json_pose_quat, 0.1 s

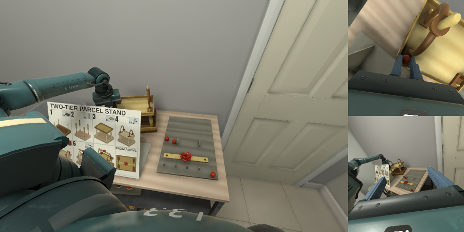R 343 -233 1201, 45 89 -7, 88 -45 -12, 110. L 370 615 985, 14 22 -97, 82 -57 -1, 20. Base. Head 34 40. Camera 100 48 1407, 63 43 -65, 56 -83 0
{"right": {"position": [0.343, -0.233, 1.201], "rotation": [0.392, -0.643, -0.348, -0.558], "gripper": 0.110}, "left": {"position": [0.370, 0.615, 0.985], "rotation": [0.065, -0.878, -0.462, -0.113], "gripper": 0.020}, "base": [0.000, 0.000, 0.000], "head": [0.598, 0.704]}

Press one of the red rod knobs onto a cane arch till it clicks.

{"left": {"position": [0.371, 0.615, 0.987], "rotation": [0.062, -0.878, -0.461, -0.112], "gripper": 0.000}, "head": [0.595, 0.703]}
